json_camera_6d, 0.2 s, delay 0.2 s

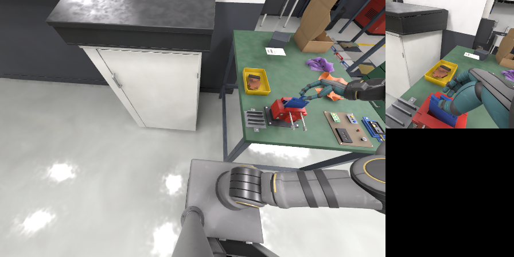R 463 -136 532, -57 35 74, 10 -87 49, 15, tips 13 26 104, 20 54 106, 5 54 105. Base. Camera 563, 0 -49 -87
{"arm": {"position": [0.463, -0.136, 0.532], "rotation": [-0.812, -0.355, -0.463, 0.100, -0.866, 0.490], "gripper": 0.015, "thumb": [0.013, 0.026, 0.104], "index": [0.020, 0.054, 0.106], "middle": [0.005, 0.054, 0.105]}, "base": [0.000, 0.000, 0.000]}

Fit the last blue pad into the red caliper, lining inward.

{"arm": {"position": [0.466, -0.130, 0.532], "rotation": [-0.743, -0.528, -0.411, 0.294, -0.809, 0.508], "gripper": 0.016, "thumb": [0.013, 0.026, 0.104], "index": [0.020, 0.053, 0.106], "middle": [0.005, 0.054, 0.105]}, "base": [0.000, 0.000, 0.000]}
